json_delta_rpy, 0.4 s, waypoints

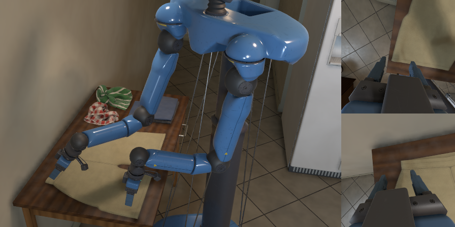R 628 -302 910, 40 -40 -82, -71 -71 0, 66. L 430 24 912, 12 -12 -98, -71 -71 0, 66. Base. Camera 963 1013 2041, -50 -68 -54, -82 58 3

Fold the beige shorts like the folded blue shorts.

{"right": {"position": {"x": 6.2, "y": -46.6, "z": -38.3}, "rotation": {"roll": 10.6, "pitch": 10.7, "yaw": 1.0}, "grip": 0.62}, "left": {"position": {"x": -6.2, "y": 3.1, "z": -49.6}, "rotation": {"roll": 2.4, "pitch": 2.5, "yaw": 0.0}, "grip": 0.62}, "base": {"forward": -0.1, "left": -0.1, "turn_left": 0.0}}
